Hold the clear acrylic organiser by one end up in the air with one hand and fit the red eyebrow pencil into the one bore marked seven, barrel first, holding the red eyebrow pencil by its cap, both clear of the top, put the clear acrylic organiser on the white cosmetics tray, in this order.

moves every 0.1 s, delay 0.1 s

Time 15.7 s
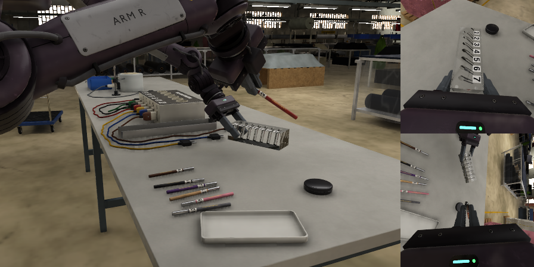C515 R526522427540563566555426538007e449507329 L531567507559568456438503421060e425483519

R504493496510511511500e496506511 L525482463504515492500
R503492496510510511500 L524485463504514492500e531488490
R502491497509510510500 L520487464504514492500e531485490
R501491497509511510500 L517486464504515492500e530486486
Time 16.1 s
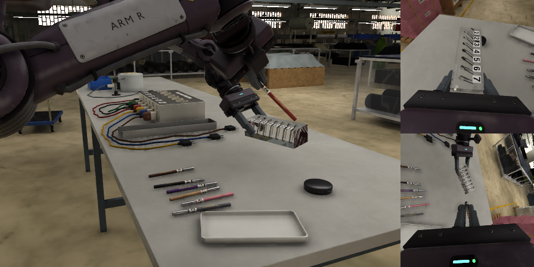C515 R529519426540560569572433517007e447509333 L543560492555566448423515438060e436479516

R501492497509510510500 L513487463504515492500e528488485
R502492496510510510500 L512487462504515492500e526487484
R503491496510511510500 L509488461504514492500e523489485
R503491497509511510500 L506488460504514492500e521490485
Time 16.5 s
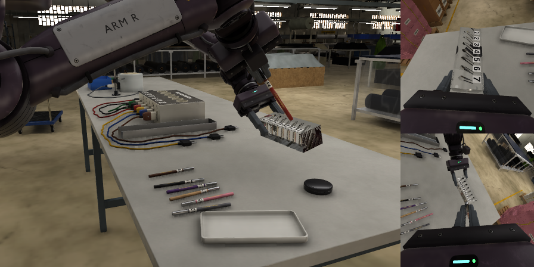C515 R530516425542557571583445495007e445510336 L550556475548564441413528460060e447473511

R502492497509510510500 L501489459504515493500e519488487
R502492497509510510500 L496490458504515493500
R502492498510510511500 L491490456504515493500
R502491497510510511500 L486490455504515493500e512490491
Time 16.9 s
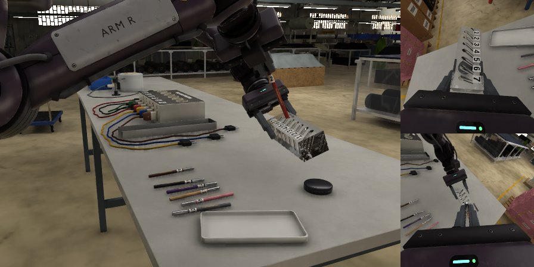C515 R532512424545554571588461474007e443512340 L551553457540565436410540483060e454467507

R502492497509510510500 L482491454503515493500e513487491
R503492497509511510500 L480492454503515493500e512488490
R502492497509511510500 L481492458503514493500e512492489
R502492497509510510500 L483492461503513494500e510494488
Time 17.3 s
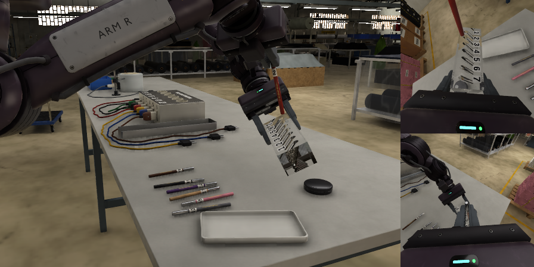C515 R534509423547551572587481455007e442512344 L544550436531567433413549508060e458461504

R503492498510510510500 L486494470502510496500e509498488
R503494499509510510500 L490495480500506497500e506500492
R502504500506507507500 L494496491499503498500e504501495
R500512502503503503500 Le502502497
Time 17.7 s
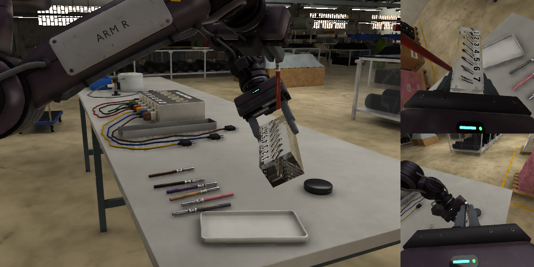C515 R535507421551549571581501441007e441513348 L539549424526568432418553521060e462458500

R499510502501501501500 L498497501499500500500
hold
hold
L499497500
hold
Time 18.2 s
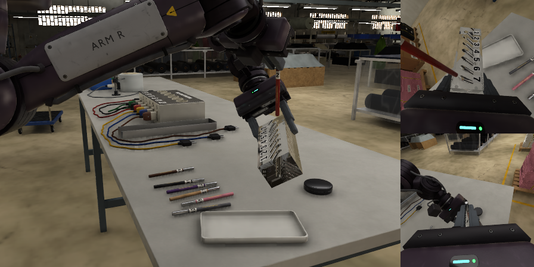C515 R536511422551549571580504440007e438514349 L539549424526568432418553522060e462458500

hold
R498499501
R497498502 L499498501
hold
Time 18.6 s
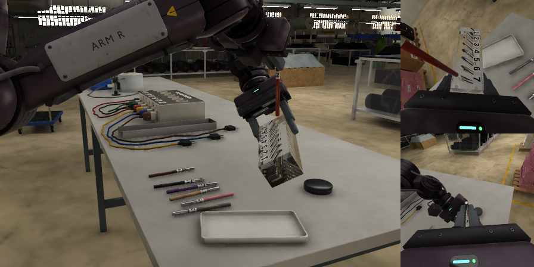C515 R536511422551549571580504440007e438514349 L539549424526568432418553522060e462458500

R498499500
L498497500
hold
R499501500
R499505501
R499506502
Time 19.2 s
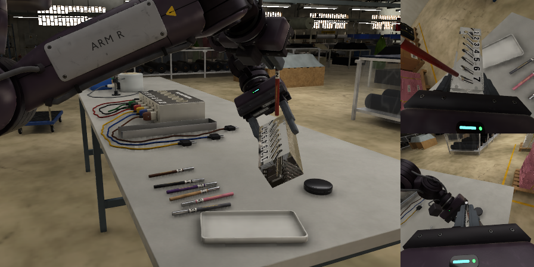C515 R536511422551549571580504440007e438514349 L539549424526568432418553522060e462458500

R499503502
R498501501
hold
hold
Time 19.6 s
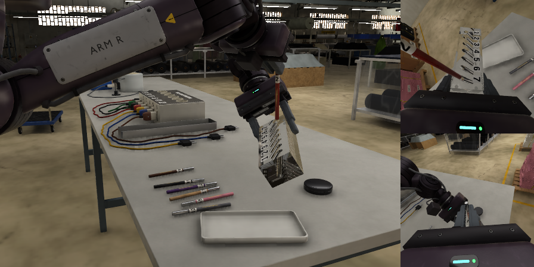C515 R536513423551549571580504440007e437514349 L539549424526568432418553522060e462458500

hold
R498499500501500499500
R498500500
R499502500
R499503500
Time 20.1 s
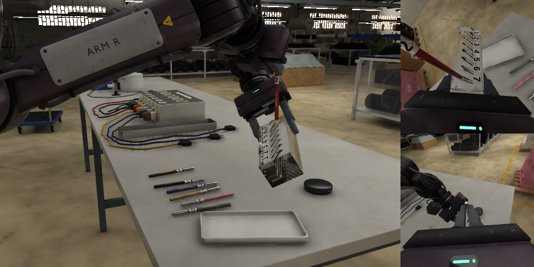C515 R536513423551548571580504440007e436514349 L540549424526568432418553522060e462458500

R499503501
R498504501
R498506501
R499508502
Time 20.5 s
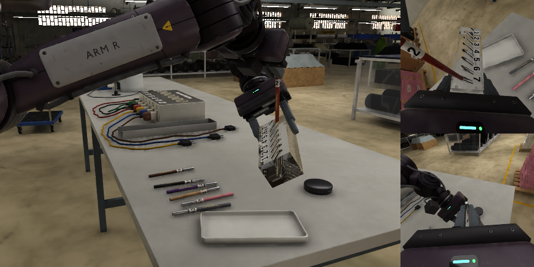C515 R536515423551548571580504440007e435514349 L540549424526568432418553522060e462458500

R499509502
R499510502
R499510502
R500509502
